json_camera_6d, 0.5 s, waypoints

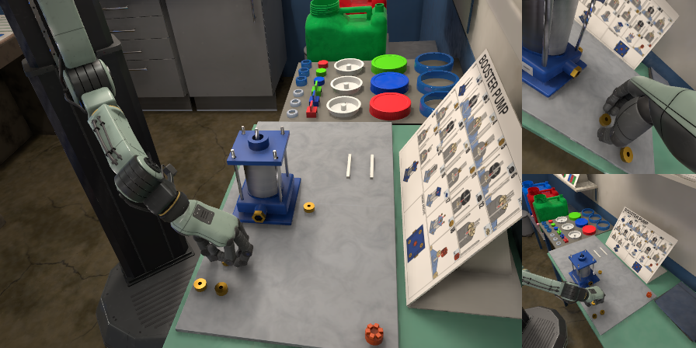R -78 178 953, 12 78 62, 97 2 -23, 38, tips 20 27 148, 31 84 150, 8 85 149, -13 48 80. Base. Camera 1548, -13 -78 -61
{"arm": {"position": [-0.078, 0.178, 0.953], "rotation": [0.189, -0.631, 0.752, 0.974, 0.024, -0.225], "gripper": 0.038, "thumb": [0.020, 0.027, 0.148], "index": [0.031, 0.084, 0.150], "middle": [0.008, 0.085, 0.149], "ring": [-0.013, 0.048, 0.080]}, "base": [0.000, 0.000, 0.000]}

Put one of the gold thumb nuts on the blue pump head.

{"arm": {"position": [-0.077, 0.182, 0.956], "rotation": [0.189, -0.630, 0.754, 0.974, 0.023, -0.226], "gripper": 0.035, "thumb": [0.020, 0.029, 0.149], "index": [0.031, 0.083, 0.150], "middle": [0.008, 0.083, 0.149], "ring": [-0.013, 0.048, 0.079]}, "base": [0.000, 0.000, 0.000]}
